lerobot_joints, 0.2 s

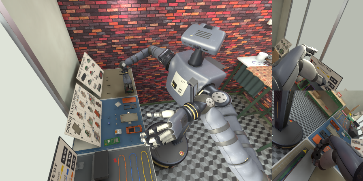R joints -37 68 20 104 106 -75 -94, 300 -415 917, 0 0 -100, 0 100 0, 24, tips 14 27 124, 23 66 125, 6 66 125, -10 43 55, -22 42 51. L joints 73 67 -33 143 -142 89 -60, 483 245 1409, 80 -46 -38, -58 -73 -35, 96, tips 15 12 123, 21 -106 124, 4 -106 125, -13 -107 122, -28 -104 102. Torso joints 799. Base. Camera 613 428 1805, -29 -63 -72, -91 40 1
{"right_j1.pos": -36.8, "right_j2.pos": 67.6, "right_j3.pos": 19.6, "right_j4.pos": 104.0, "right_j5.pos": 105.8, "right_j6.pos": -75.4, "right_j7.pos": -93.6, "right_grip.pos": 25, "right_thumb_x.pos": 14.3, "right_thumb_y.pos": 27.4, "right_thumb_z.pos": 124.4, "right_index_x.pos": 23.3, "right_index_y.pos": 65.6, "right_index_z.pos": 125.2, "right_middle_x.pos": 6.2, "right_middle_y.pos": 66.5, "right_middle_z.pos": 125.3, "right_ring_x.pos": -9.9, "right_ring_y.pos": 43.3, "right_ring_z.pos": 55.4, "right_little_x.pos": -22.0, "right_little_y.pos": 42.2, "right_little_z.pos": 50.8, "left_j1.pos": 73.1, "left_j2.pos": 67.4, "left_j3.pos": -33.1, "left_j4.pos": 143.5, "left_j5.pos": -141.6, "left_j6.pos": 88.5, "left_j7.pos": -59.8, "left_grip.pos": 100, "left_thumb_x.pos": 15.0, "left_thumb_y.pos": 12.0, "left_thumb_z.pos": 123.1, "left_index_x.pos": 21.1, "left_index_y.pos": -105.6, "left_index_z.pos": 124.2, "left_middle_x.pos": 4.0, "left_middle_y.pos": -106.2, "left_middle_z.pos": 125.3, "left_ring_x.pos": -12.6, "left_ring_y.pos": -106.9, "left_ring_z.pos": 121.5, "left_little_x.pos": -28.1, "left_little_y.pos": -104.4, "left_little_z.pos": 102.2, "t1.pos": 798.7, "forward.pos": 0.0, "left.pos": 0.0, "turn_left.pos": 0.0}

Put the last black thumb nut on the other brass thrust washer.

{"right_j1.pos": -36.4, "right_j2.pos": 67.5, "right_j3.pos": 18.9, "right_j4.pos": 103.8, "right_j5.pos": 105.6, "right_j6.pos": -75.1, "right_j7.pos": -93.9, "right_grip.pos": 9, "right_thumb_x.pos": 14.7, "right_thumb_y.pos": 39.5, "right_thumb_z.pos": 121.4, "right_index_x.pos": 22.7, "right_index_y.pos": 59.9, "right_index_z.pos": 124.1, "right_middle_x.pos": 5.6, "right_middle_y.pos": 60.4, "right_middle_z.pos": 123.2, "right_ring_x.pos": -10.3, "right_ring_y.pos": 42.8, "right_ring_z.pos": 55.6, "right_little_x.pos": -21.6, "right_little_y.pos": 42.2, "right_little_z.pos": 50.7, "left_j1.pos": 73.1, "left_j2.pos": 67.4, "left_j3.pos": -33.1, "left_j4.pos": 143.5, "left_j5.pos": -141.6, "left_j6.pos": 88.6, "left_j7.pos": -59.8, "left_grip.pos": 100, "left_thumb_x.pos": 15.0, "left_thumb_y.pos": 12.0, "left_thumb_z.pos": 123.1, "left_index_x.pos": 21.1, "left_index_y.pos": -105.6, "left_index_z.pos": 124.2, "left_middle_x.pos": 4.0, "left_middle_y.pos": -106.2, "left_middle_z.pos": 125.3, "left_ring_x.pos": -12.6, "left_ring_y.pos": -106.9, "left_ring_z.pos": 121.5, "left_little_x.pos": -28.1, "left_little_y.pos": -104.4, "left_little_z.pos": 102.2, "t1.pos": 798.6, "forward.pos": 0.0, "left.pos": 0.0, "turn_left.pos": 0.0}
